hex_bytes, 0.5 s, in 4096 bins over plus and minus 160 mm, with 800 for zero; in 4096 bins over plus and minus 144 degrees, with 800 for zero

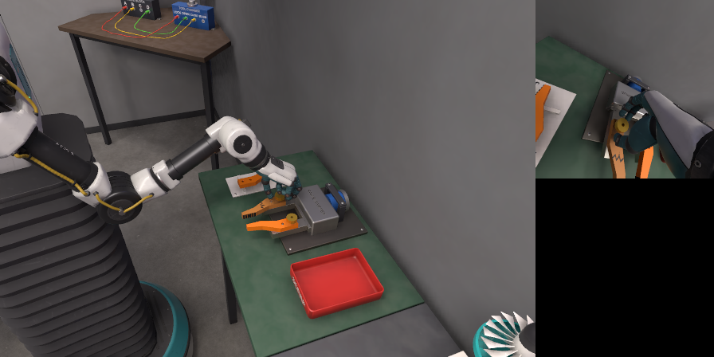R 40 673 730, 0 100 1, 100 0 10, 33, tips 15 23 125, 24 71 125, 6 70 126, -10 41 63, -21 38 58. Base. Camera 751, 1 65 76, 100 -1 0

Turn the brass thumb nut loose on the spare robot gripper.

803805801803803B56A948008008008008008008008008008017FD8227FB80C80E800800800
